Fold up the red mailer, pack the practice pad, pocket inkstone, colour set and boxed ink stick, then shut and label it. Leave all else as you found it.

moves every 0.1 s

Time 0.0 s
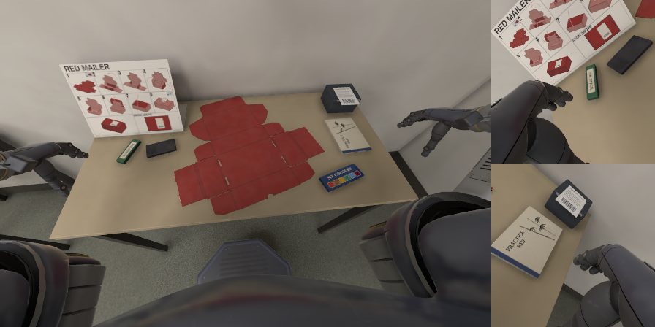C558 R630601337500600500489500599096t515488623i521606624m504606625r487607622l472604602e607600262 L382600306500600500510500401096t515512623i521394624m504394625r487393622l472396602e391604228 E494558

R500499499 L500500499
B496500500
B486501499
B473503499
B460505499
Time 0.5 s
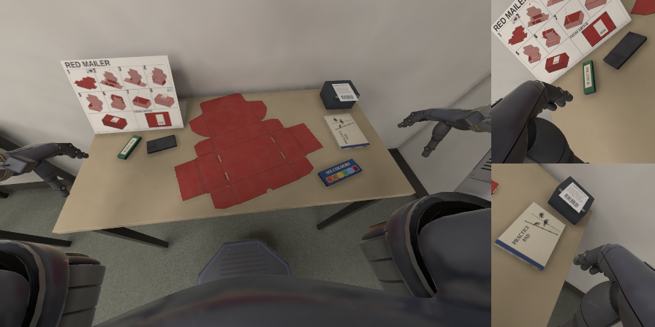C558 R630601336500600499489501599096t515488623i521606624m504606625r487607622l472604602e607599263 L382600305500600499510499401096t515512623i521394624m504394625r487393622l472396602e391604228 E494558

L499498495 B450505498
B442506498
B439506498
B439506498
B443506497
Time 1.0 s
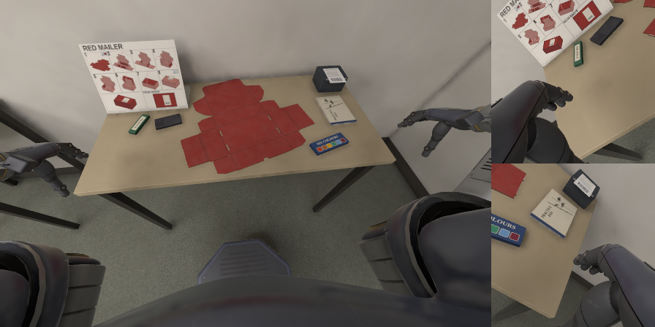C558 R630601337500600500489500599096t515488623i521606624m504606625r487607622l472604602e607600266 L382600306500600500510500401096t515512623i521394624m504394625r487393622l472396602e391604232 E494558

B449506498
B458505498
B469503499
B482501499
hold
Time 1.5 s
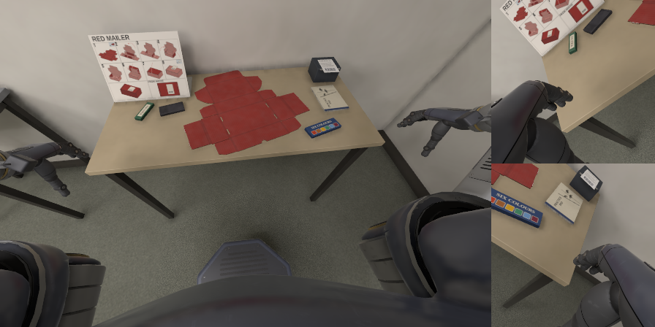C558 R630601338500600500490500599096t515488623i521606624m504606625r487607622l472604602e607600264 L382600307500600500510500401096t515512623i521394624m504394625r487393622l472396602e391604230 E494558

hold
hold
hold
hold
hold
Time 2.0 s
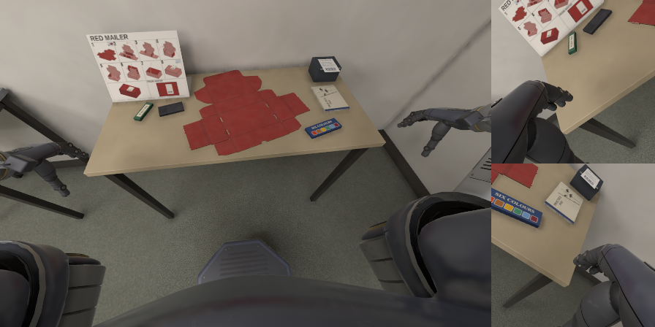C558 R630601337500600500490500599096t515488623i521606624m504606625r487607622l472604602e607600263 L382600306500600500510500401096t515512623i521394624m504394625r487393622l472396602e391604228 E494558

hold
hold
hold
E508495
E521489
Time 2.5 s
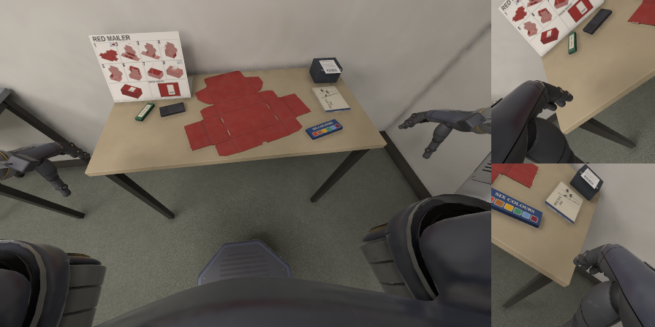C558 R631601336500600500490500600096t515488623i521606624m504606625r487607622l472604602e607600262 L382600307500600500510500400096t515512623i521394624m504394625r487393622l472396602e391604229 E494558

E528485
hold
hold
hold
hold
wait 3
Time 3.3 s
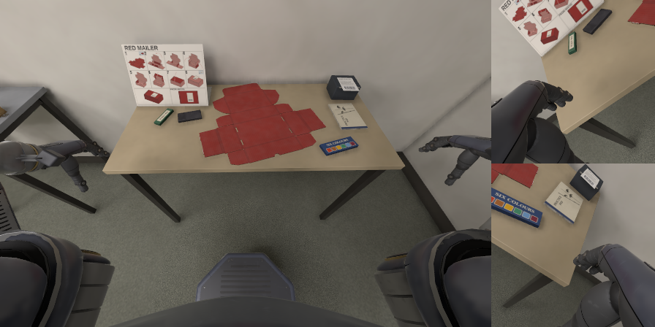C555 R640602322500600500500500600096t515488623i521606624m504606625r487607622l472604602e609601250 L390601317500600500500500400096t515512623i521394624m504394625r487393622l472396602e391605238 E500555

hold
Lr500502501
Li501500500m501500500r500525500l501510505
Li502500500m502500500r501555484l504540505
Lr502560458l507562484
Li502500500r502539446l506552457
Ll503525456
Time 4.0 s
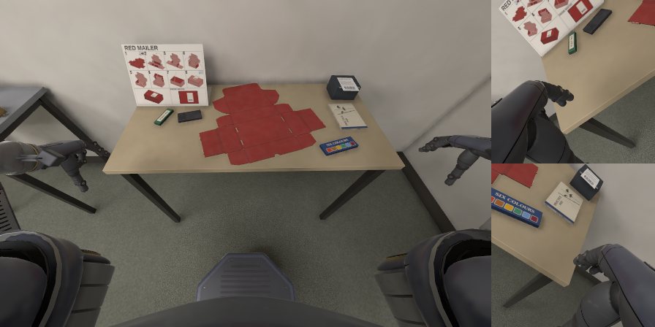C555 R640602322500600500500500600096t515488623i521606624m504606625r487607622l472604602e609601250 L390601317500600500500500400096t515512623i523394624m506394625r489459584l478458588e391605238 E500555

Ll500503472
Lr500500496l500499491
Ll501500496
Rr500498500 Ll501500498
Ri501500500m501500500r500475500l501490505
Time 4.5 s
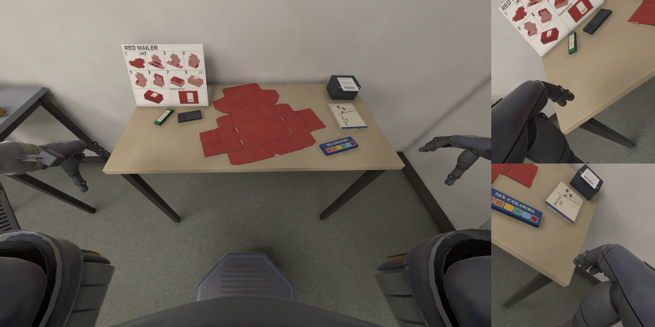C555 R640602322500600500500500600096t515488623i521606624m504606625r487605622l472604602e609601250 L390601317500600500500500400096t515512623i524395624m506394625r490460567l479461560e391605238 E500555

Ri502500500m502500500r501445484l504460505
Rr502441459l507438484
Ri502500500r503461446l506448457
Rr501487462l503475456
Rr501498484l500497472
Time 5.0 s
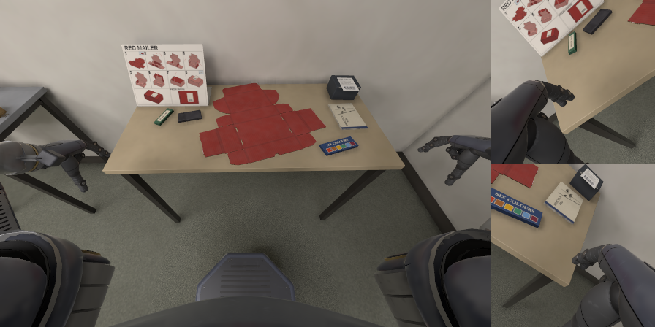C555 R640602322500600500500500600096t515488623i524605624m506606625r490540569l479538566e609601250 L390601317500600500500500400096t515512623i524395624m506394625r490460567l479461560e391605238 E500555

Rr500500495l500500493
R497500503t500505501i500492501m500495500l501500496 L504501502t500495501i500508501m500505500
R485503519499498500500t500512501i500486501m500488500 L519505515499498500500t500488501i500515501m500512500
R472507535498496500500t500508501i500493500m500488500 L534509528498496500500i500514501m500512500
R467509543498495499500t500506500i500496500m500495500 L540511535498495500500t500487500i500511500m500512500
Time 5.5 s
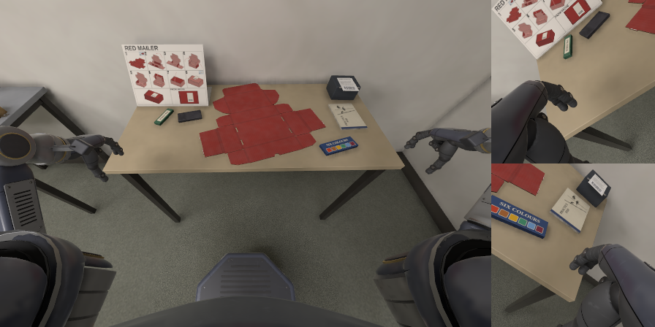C555 R632604333500600498496502600082t515497624i524594625m506595625r490540566l479539560e608601255 L400604325500600498504498400079t515501624i524409626m506405625r490460567l479461560e391605244 E500555

R467509543498495499500t500502500 L541511535498495500500t500487500i500511500m500512500
R467507541499496500500t500510501i500494501m500497500r500500499l500501499 L541510533498495499500t500486500i500511500m500512500e501494536
R467507541499496500500t500503500i500498500r500500501 L541510533498495499500t500487500i500511500m500512500e502493538
R467508542499496500500t500510501i500496500m500495500r500500499 L540510534499494500500t500489500i500512500m500512500e506493540
R466508542498495499500t500499500i500501500m501499500r500500501 L541510534499495500500t500490500i500513500m500512500
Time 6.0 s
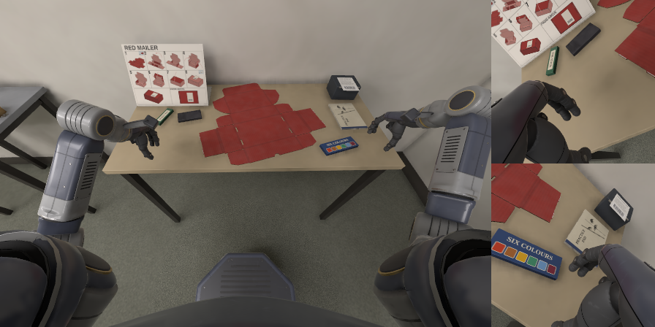C555 R615609356501600494488506599070t515506625i524590626m506591625r490540565l479539559e605598269 L423609344501600493514493401041t515482624i524427626m506424625r490460567l479461560e392602264 E500555

R467507542498495499500t500498500i500501500l500500501 L541510534498495500500t500491500i500508500m501512500
R467508541499496500500e491487530 L541511533498495499500t500491500i500506500m501505500
R467508541499496500500 L541511533499495499500t500497500i500503500m500505500
R467508541499496500500 L541510533499495500500t500497500m500504500
R466507542499496500500 L540510534498495500500t500499500i500502500m500501500
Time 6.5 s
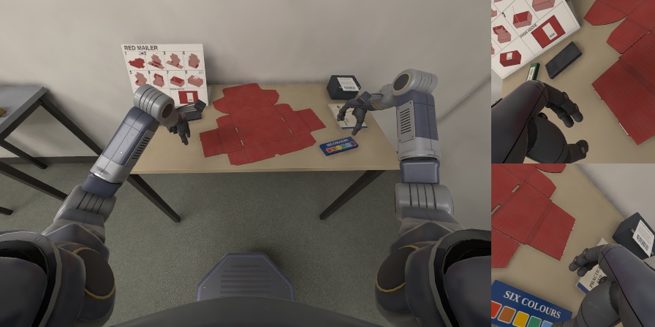C555 R596614379502599490480510597074t515503625i524591626m507592625r490540566l479539560e599591286 L445616363502599489523489403023t515473624i524435626m506435625r490460567l479461560e403597286 E500555

R467507542499495499500 L540510534498495499500t500492498i499505498m500503498r500500498l500500499e528485536
R467507542499495499500 L540510533499495499500t500498500i500500499m500501500r501500500l501500500e531484534
R468507540499496500500 L536509530499495500500t500495499i500502499m500504499r500500499l500500499e532486529
R473506533499497500500 L522505517t501493498i500503499m500505499r500500497l500500498
R478504527500497499500 Lt501489497i499506499m499506498l501500497
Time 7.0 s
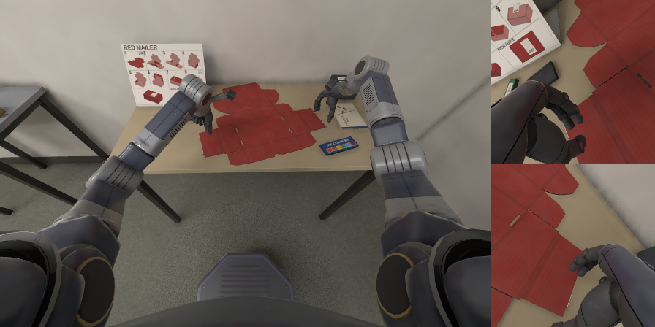C555 R580618399504599486472514595074t515502625i524591626m507592625r490540566l479539560e585578304 L462620376503599486530486406011t516465623i523440624m506439624r490460564l479461558e418590302 E500555

R480503524500497499500 Lt500504501i500497501m500497501r500500501l500500501
R486501515 Lr500500502
R494500504 Ll500500502
Lr500500501
hold
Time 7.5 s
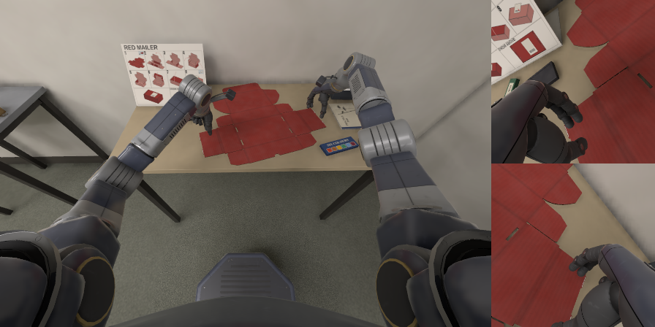C555 R576619406504599486470514594074t515502625i524591626m507592625r490540566l479539560e576569312 L462620376504599487530486406020t515471624i524436625m506436625r490460566l479461559e418590302 E500555

hold
R499499498
hold
L499499499
hold
hold
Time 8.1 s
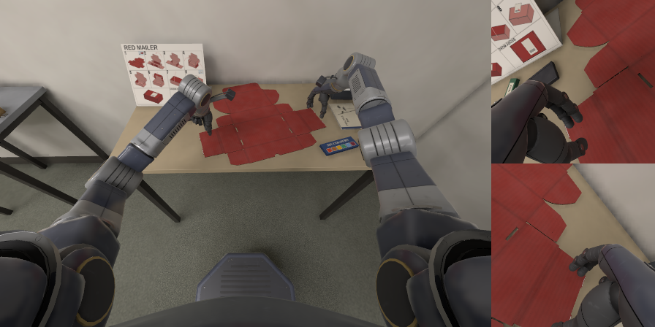C555 R576619406504599487470514594074t515502625i524591626m507592625r490540566l479539560e576569312 L462620376504599486530486406020t515471624i524436625m506435625r490460566l479461559e418590302 E500555

R500516497 L501516498
R501532496500499500500 L502532497
R501532496 L501531498500499499500
R500518498 L500519499
R499508498 L500508499
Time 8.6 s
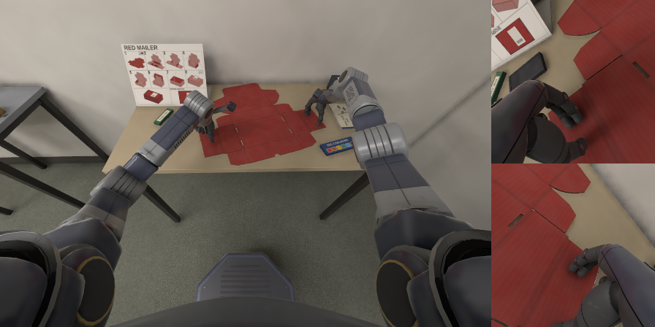C555 R576630406504599487469514594073t515502625i524590626m507590625r490540566l479539560e573571312 L463631376505599487531486406020t515471624i523437625m506436625r490460566l479461559e419596298 E500555

hold
Ri500502499m499502500
hold
Ri500503500
R500503496m500504501 L500503498
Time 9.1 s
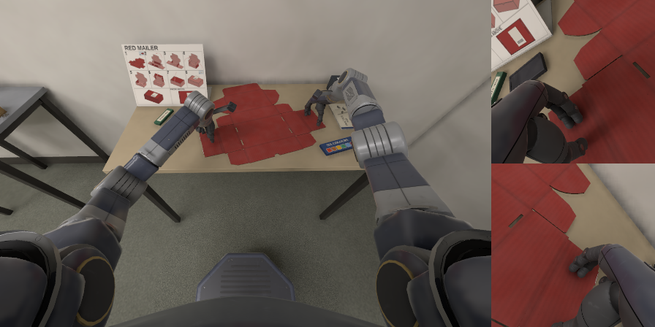C555 R576630407504599488469512594072t515502625i523590625m506590625r490540566l479539560e573571313 L463631377505599488531487406019t515471624i523437625m506436625r490460566l479461559e419596299 E500555

R500502496i500504500 L499502498499501500500i501498501
R498502494499502500500i500504500 L496502501499502500500
R495502490499504500500i500504500m500504501 L492502505499503500500
R492502484498506500500i500501500 L487502509499505500500i500496501
R488503479498507500500i500498500 L482502512499507500500i500495502e492492501
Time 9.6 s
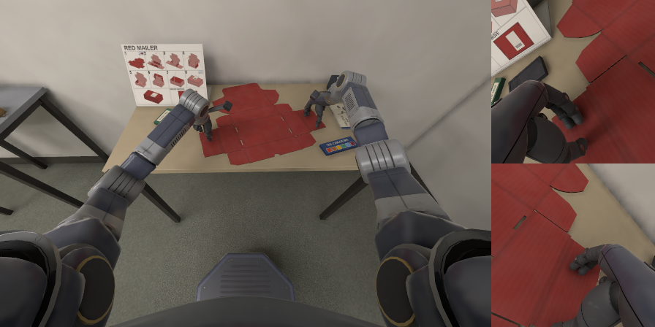C555 R574630402503599488476512596077t515502625i524594625m505596625r490540566l479539560e578580308 L459631379504599487524486404018t515471624i524439624m506437625r490460566l479461559e418595299 E500555

R484503474498509500500m501499501e516528480 L478502515500509500500i500494502
R482503471498511500500m501497500 L475502517500511501500i500493502m500498501
R481503469498511500500m501496500 L476502515500511500500i501492502
R482503469498510500500m501495500 L478502512500510500500m500498501
R482503469498509500500m501495501 L481502507500509500500i501492501
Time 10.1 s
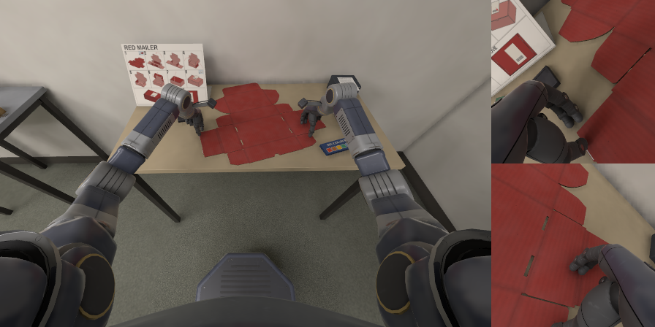C555 R565630388501599488494512599076t515502625i524592625m506595625r490540566l479539560e585595296 L448631387501599486506486401021t515471624i524435626m506435626r490460566l479461559e413592299 E500555

R483502468497508501500m501495501 L484501503500508500500i500497500m500501500
R486502467497507501500m501495501 L486501497500506500500
R488503466498506500500m500495500 L488500492500506501500
R490503465498504500500 L491501485499505501500i500500501
R492503465498503500500e502514481 L494501478499503500500i500501500
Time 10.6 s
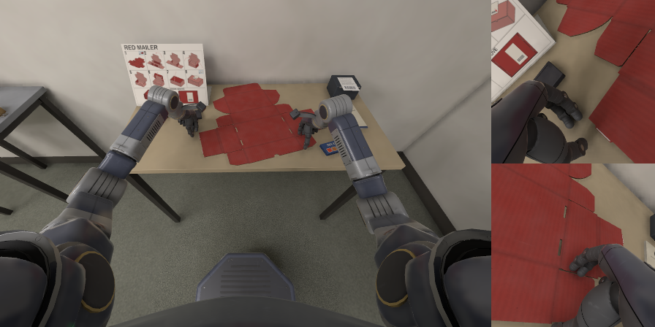C555 R559630371500599488504512599074t515502625i524592625m507591625r490540566l479539560e585605286 L442631384499599487495487401022t515471624i524432626m506436626r490460566l479461559e409593295 E500555

R495502466e503512480 L496501471i500502500
R497502466498500501500 L497501467i500503499
R499502468498499501500 L499501466499499500500e489513478
R501502471498498500500 L500501466499498500500i500502499
R501502473498498500500 L500500466499498500500
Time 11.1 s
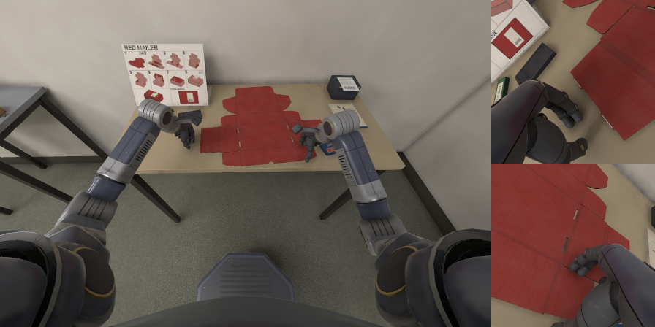C555 R558630357499599488504512599075t515502625i524593625m507592625r490540566l479539560e586612274 L441632369500599487496487401020t515471624i524435625m506436626r490460566l479461559e403600284 E500555

R501502474498498500500i500499500 L500500466499498500500i500501500
R500502476498498500500 L500500470500498500500
R500502479498498500500m499496500 L500500475500498500500
R500502484i500498500 L500500481
R500502488m499495500 L500500486e497502493
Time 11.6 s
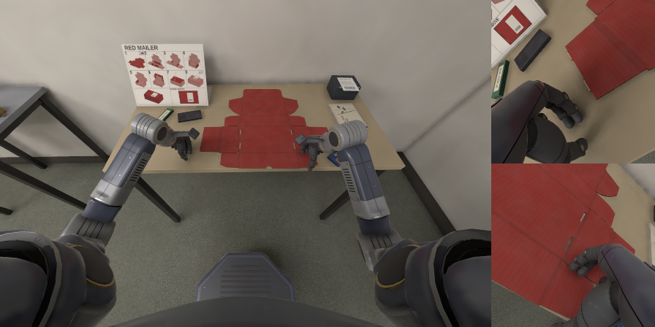C555 R558630347499599488500512599075t515502625i524592625m506593625r490540566l479539560e584617266 L440632354500599487499487401020t515471624i524436625m506436625r490460566l479461559e403607273 E500555

R500502492 L500500493i500499500e497499497
hold
hold
hold
R501493502499500500500 L501493503
R503486509500500500500i500501501m500495500 L504486509i500499501
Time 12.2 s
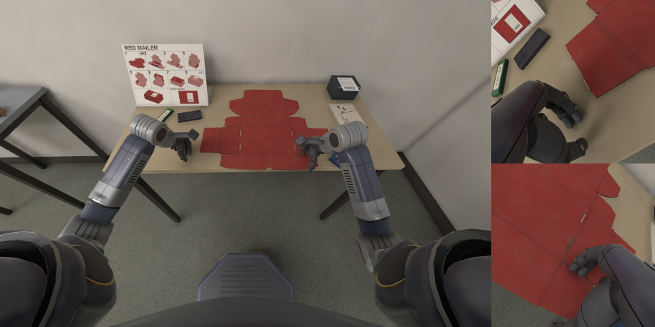C555 R558629346500599487500513599073t515502625i524591625m506590625r490540566l479539560e585617267 L441631353500599486499486401020t515471624i524436625m506436625r490460566l479461559e402607273 E500555

R509485523m500499500 L511485523
R515490535m501503500e514477528 L519489537
R518493544 L525492545i500501499
R519494547500500500500m500503500 L526494547
R519497547 L526497548e525475540
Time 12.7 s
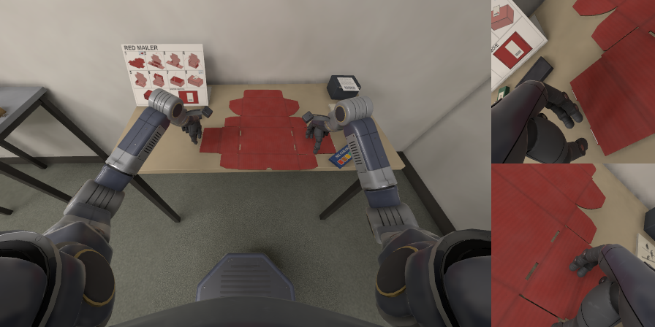C555 R565624366500599487500513599074t515502625i524592626m507591625r490540566l479539560e590605281 L451626372500599485499485401020t515471624i524436625m506436625r490460566l479461559e408596292 E500555

R519501547500501500500 L526500548e529474537
R518505547 L525504548e535475534
R517507544 L524506545
R511505527 L514504527
L504501508
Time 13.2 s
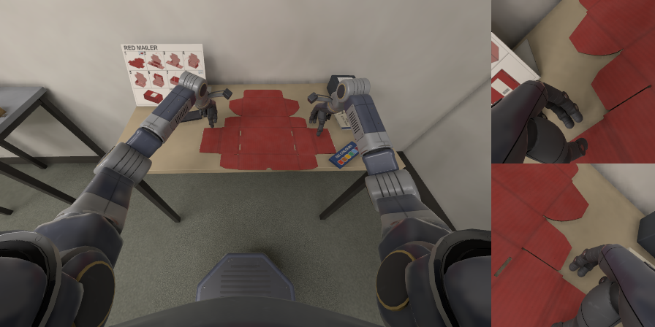C555 R574626387499599485501515599075t515502625i524592626m506592625r490540566l479539560e587593295 L463627395500599485499485401020t515471624i524436625m506436625r490460566l479461559e425584308 E500555

hold
hold
R500500499
hold
L500501500
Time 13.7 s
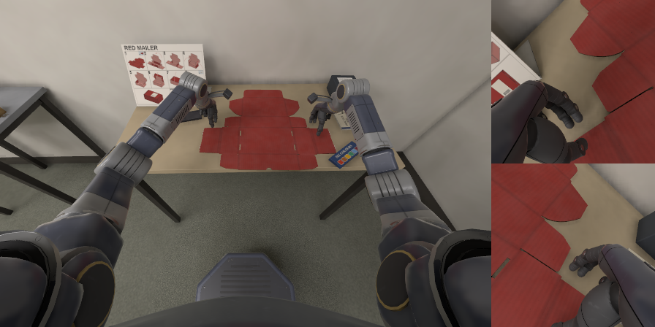C555 R574627388499599486501514599075t515502625i524592626m506592625r490540566l479539560e587593295 L463628396500599486499486401020t515471624i524436625m506436625r490460566l479461559e425584308 E500555

L500500500
hold
L500499499
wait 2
R500503498 L500504498
R500508498 L500508498500501500500
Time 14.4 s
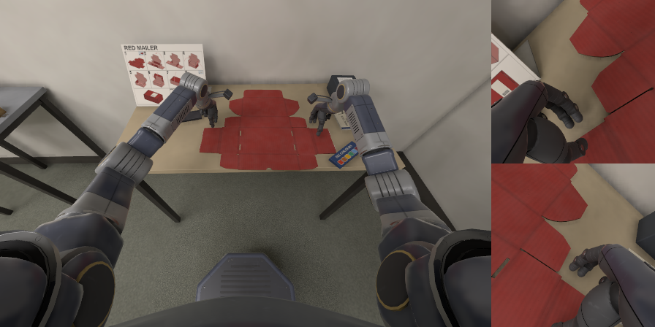C555 R574627388499599486501514599075t515502625i524592626m506592625r490540566l479539560e587593295 L463629396500599486499486401020t515471624i524436625m506436625r490460566l479461559e425585308 E500555

R500510498 L500509497
R499508497 L500508497
R496505495 L499505494
R493501493 L498502491
R489501493i500500499 L493501491
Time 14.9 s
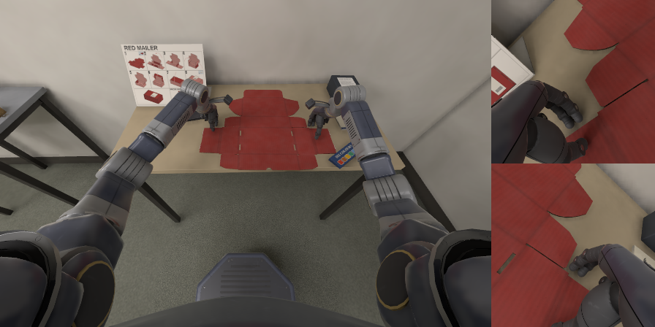C555 R573631387500599487501513599075t515502625i524592626m506592625r490540566l479539560e587596293 L463632394500599486498486401020t515471624i524436625m506436625r490460566l479461559e424587306 E500555

R486501494m501500500 L488500493i500500501
R482501494 L483500494m500499500
R479501492 L480501493
R477500490 L477501489
R476500487i501499500 L476501486i500499500
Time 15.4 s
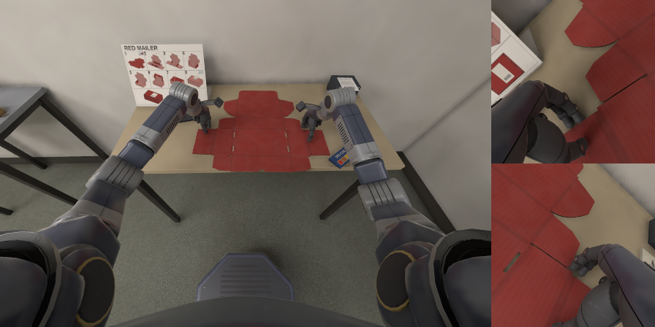C555 R564631383500599487501513599075t515502625i523592625m506592625r490540566l479539560e585599292 L454632390500599487498487401020t515471624i524436626m506435625r490460566l479461559e417591302 E500555

R477501484e498506496 L477501482499499500500e482507486
R479501481499499500500 L480501479i500499500e482508484
R484500478 L484501476e484510483
R488500475 L488501474
R492501474i500500501 L491501473
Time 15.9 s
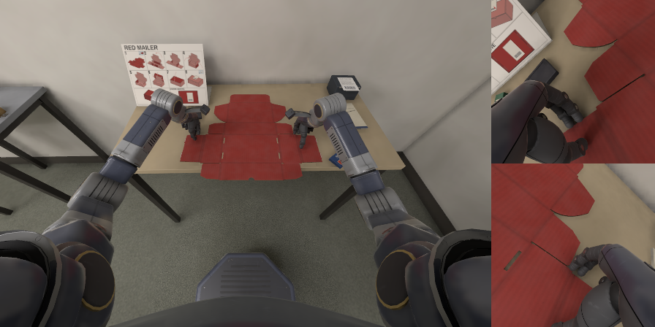C555 R555630373500599487500513599075t515502625i524592625m507592625r490540566l479539560e584604287 L445631379500599487499487401021t515471624i524435626m506435625r490460566l479461559e408596292 E500555

R494501474 L494501472500499501500
R497501476 L497501475
R498501479m500499501 L498501479499500500500
R499501484i500496500 L499501484
R500501488 L500501488
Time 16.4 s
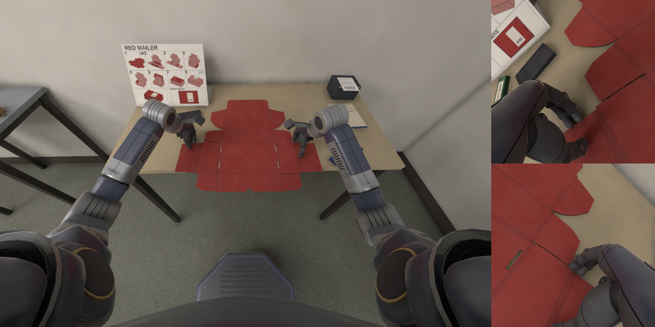C555 R552630362500599487500513599076t515502625i524593626m507593626r490540566l479539560e584610280 L443632368500599487500487401021t515471624i524435626m506435625r490460566l479461559e405602284 E500555

L501501493i499501500m500501500
hold
Rm499498500
Ri499499500 L500501499
R500501498i499500500
R500501497m500498500 L500501497i500501499
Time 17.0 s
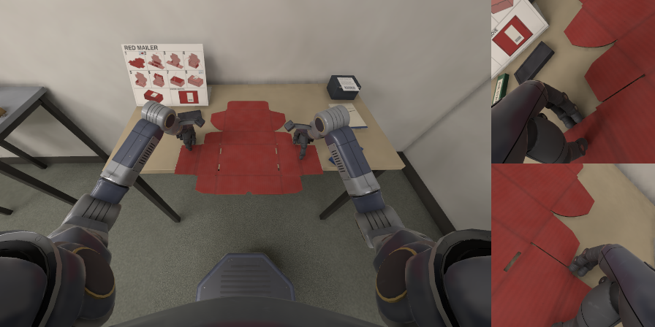C555 R552630361500599487500513599074t515502625i523591625m506592626r490540566l479539560e584611279 L443632366500599487500487401020t515471624i523436626m506436625r490460566l479461559e405602283 E500555

R501501496 L500501495
R501501495 L500501495i501500500
R501499496m500498500 L501499494i501500500
R505488503498501503500 L509490489500501500500m500499500e497498500
R509478510497503507500i501500500m500499500 L519482483501502500500e498497501
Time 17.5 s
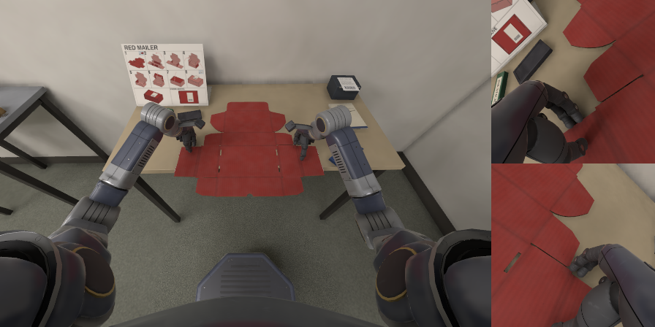C555 R553629360498599486501514599073t515502625i523591625m506590625r490540566l479539560e585610279 L444630363500599486499486401020t515471624i524436625m506436625r490460566l479461559e404603281 E500555

R510479516496505511500m500501500 L529485473502504500500e502504497
R510487518495506514500 L536495464502505500500e507512491
R509491519495507515500i500501500 L538500461502505500500e509515489
R509491519495507515500m500501500 L539501461502505500500e510513491
R509492519495507516500 L540501461502505500500e510512494
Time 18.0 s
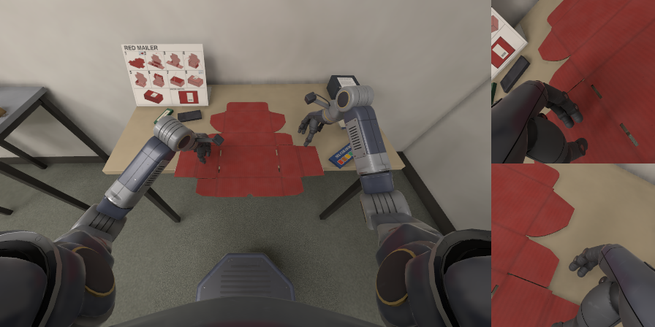C555 R557622368475594479506523597074t515502625i524591625m506591625r490540566l479539560e586603288 L460627347499600490492490401020t515471624i524436625m506435625r490460566l479461559e407608277 E500555

R509492519495507516500 L540500460502505499500
R507493518495507515500 L539501460502505499500
R506493518495507515500 L538501461502505500500
R504496516495508515500 L533503465502505500500
R501498515495508515500 L528506471502504500500e511506499
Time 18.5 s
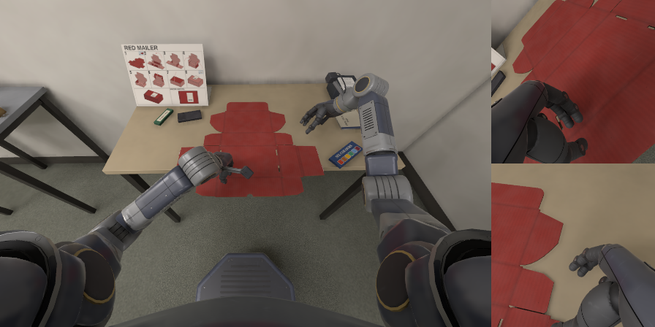C555 R560617380443578475510537592074t515502625i524592625m506592625r490540566l479539560e585595295 L483628325499600496482495402020t515471624i524436625m506435625r490460566l479461559e415614275 E500555

R498501514495507515500 L519510478501503500500e507506496
R496503513495507515500 L511514485e503507490
R493505511495507515500 L504517490e499507486
R491506510495507515500 L501517494e497506485
R491508509495507515500 L500512496e497503490
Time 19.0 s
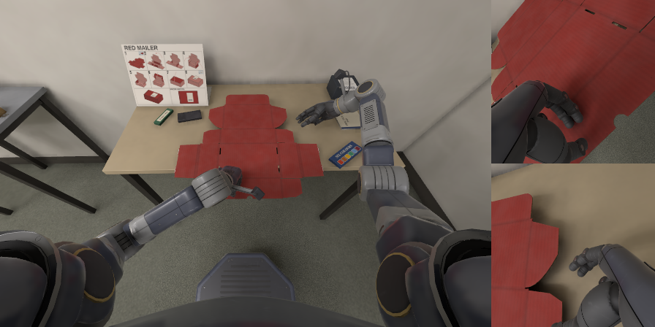C555 R556619387420555477509549586074t515502625i524592625m506592625r490540566l479539560e582592300 L489635317499600497479496402020t515471624i524436625m506435625r490460566l479461559e417618270 E500555

R491508509494507515500 Le498501497
R491508510494508515500
R488507509495507514500
R479503507498504509500
R470499505 Lm500500501
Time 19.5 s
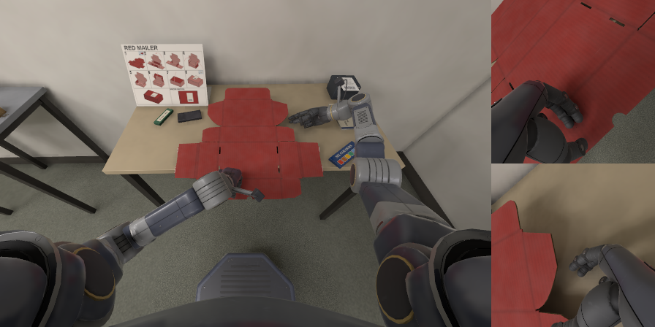C555 R549622393406531483505559581074t515502625i524592625m506592625r490540566l479539560e577590303 L489636317499600496479496402020t515471624i524436625m506436625r490460566l479461559e417618269 E500555

R466497503500501500500 Li500499501
R467498502
R479498501
hold
hold
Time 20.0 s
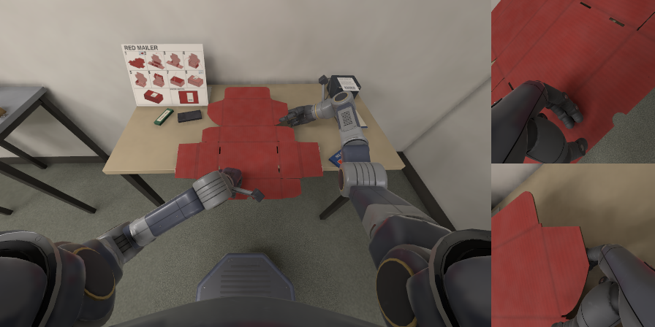C555 R536621394406531484506559580074t515502625i524592625m506592625r490540566l479539560e572593303 L489636317499600496479496402020t515471624i524436626m506436626r490460566l479461559e417618269 E500555

R500499499
L499498500
R500498499 L499489503
R500496499 L500480507
R500495499 L502478513500498500500
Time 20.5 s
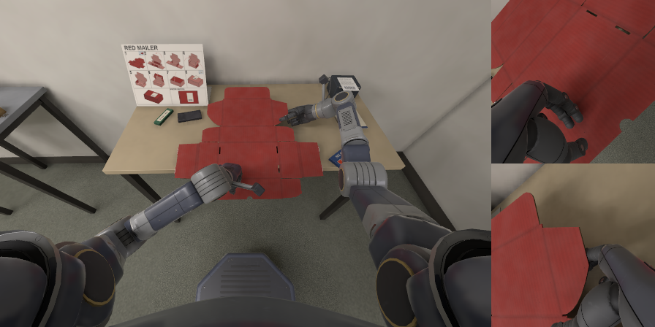C555 R536620394406531484506559581074t515502625i524592625m506592625r490540566l479539560e572593303 L489631319499600496480496402020t515471624i524436626m506436626r490460566l479461559e418617273 E500555

L505481519500496500500
R500498499 L509486528500493500500
L512491536500491499500e515483533
L514495541500489499500e517481533
R499499498 L514498543500488500500
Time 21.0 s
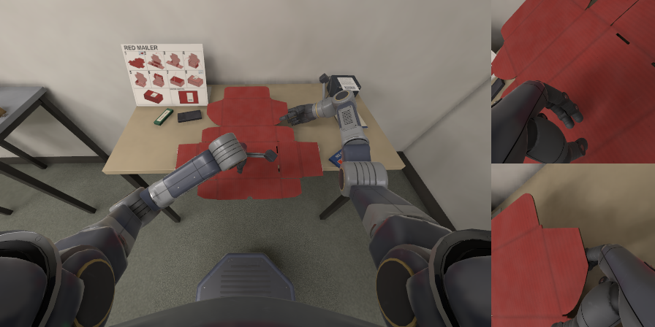C555 R536620394406531484506559581074t515502625i524592625m506592625r490540566l479539560e572593303 L495626338500600495496495400020t515471624i524436626m506436626r490460566l479461559e426609290 E500555

L511507537500491500500
L506515528500494500500
L502518516
Ri500499500 L500516506i500499500
L499512500m500498500
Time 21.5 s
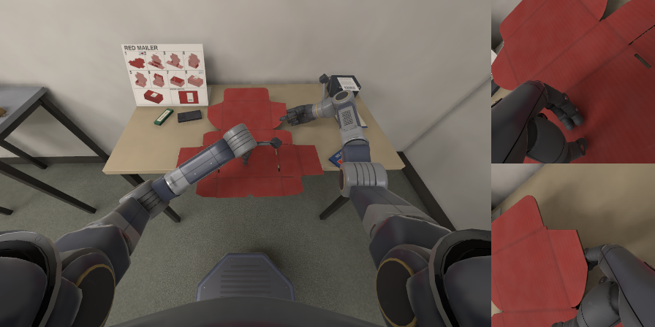C555 R536620394406531484506559580075t515502625i523592625m506592625r490540566l479539560e572593303 L498632349500600495503495400016t515471624i523440624m506439624r490460566l479461559e431606295 E500555

Li501494501
Li501493502m500495501
Li501492502m500495502
R499496499502499499500 Li501491502
R500484493508496498500 L499506498i501490502m501495502
R500473485514494498500e510515486 Lt500500501i502490503
